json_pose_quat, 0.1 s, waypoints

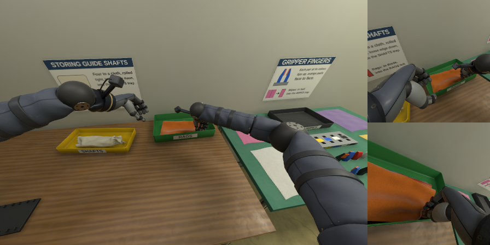R 676 -114 902, 0 0 -100, 93 -38 0, 0, tips 15 39 126, 22 52 126, 4 48 125, -13 47 122, -28 50 110. L 558 136 1097, 13 -50 -86, -99 -1 -14, 34, tips 15 -22 124, 21 -71 125, 4 -71 125, -12 -72 122, -28 -74 109. Base. Head -3 38. Camera 137 -4 1378, 79 -4 -62, -5 -100 0
{"right": {"position": [0.676, -0.114, 0.902], "rotation": [0.002, -0.831, -0.557, 0.001], "gripper": 0.000, "thumb": [0.015, 0.039, 0.126], "index": [0.022, 0.052, 0.126], "middle": [0.004, 0.048, 0.125], "ring": [-0.013, 0.047, 0.122], "little": [-0.028, 0.050, 0.110]}, "left": {"position": [0.558, 0.136, 1.097], "rotation": [0.134, 0.673, -0.690, 0.231], "gripper": 0.034, "thumb": [0.015, -0.022, 0.124], "index": [0.021, -0.071, 0.125], "middle": [0.004, -0.071, 0.125], "ring": [-0.012, -0.072, 0.122], "little": [-0.028, -0.074, 0.109]}, "base": [0.000, 0.000, 0.000], "head": [-0.052, 0.662]}

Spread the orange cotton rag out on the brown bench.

{"right": {"position": [0.678, -0.114, 0.914], "rotation": [0.000, -0.829, -0.560, 0.001], "thumb": [0.017, 0.057, 0.119], "index": [0.020, 0.041, 0.122], "middle": [0.004, 0.045, 0.123]}, "left": {"position": [0.558, 0.137, 1.097], "rotation": [0.132, 0.673, -0.691, 0.229], "middle": [0.004, -0.072, 0.125], "ring": [-0.012, -0.074, 0.122]}, "head": [-0.046, 0.648]}
